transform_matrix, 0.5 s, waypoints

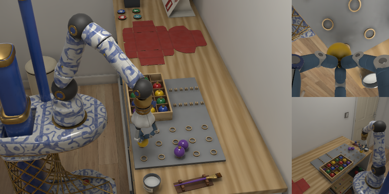R 372 -244 110, 0 0 -100, 44 -90 0, 6, tips 0 -13 132, 9 5 133, -9 5 133. Base. Camera 254 -1313 1191, 9 77 -63, 99 -12 0
matrix: 0.898 0.439 0.003 0.372 0.439 -0.898 -0.002 -0.244 0.002 0.003 -1.000 0.110; gripper: 0.006; thumb: 0.000 -0.013 0.132; index: 0.009 0.005 0.133; middle: -0.009 0.005 0.133
base: 0.000 0.000 0.000

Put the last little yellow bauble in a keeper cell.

matrix: 0.898 0.439 -0.001 0.371 0.439 -0.898 0.001 -0.129 0.000 -0.001 -1.000 0.132; gripper: 0.000; thumb: 0.000 -0.008 0.130; index: 0.001 0.001 0.128; middle: -0.002 0.001 0.128
